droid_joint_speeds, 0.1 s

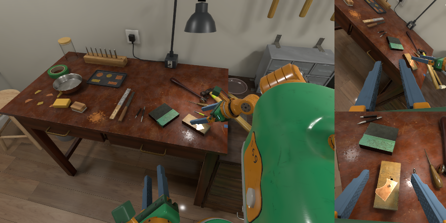R joints -46 -8 44 138 -145 52 -13, 233 -360 76, 65 -30 -70, -41 -91 0, 80. L joints 14 47 -31 137 -111 49 22, 317 -13 212, 30 -85 -42, -64 -51 58, 32. Torso joints 796. Camera 234 168 644, 17 -67 -73, -97 -23 -2

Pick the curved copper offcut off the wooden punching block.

[-0.62, -0.13, -0.36, -0.05, 0.02, -0.70, 0.06, 0.00, 0.00, 0.00, 0.00, 0.00, -0.01, 0.01, 0.01, 0.60, -0.001]
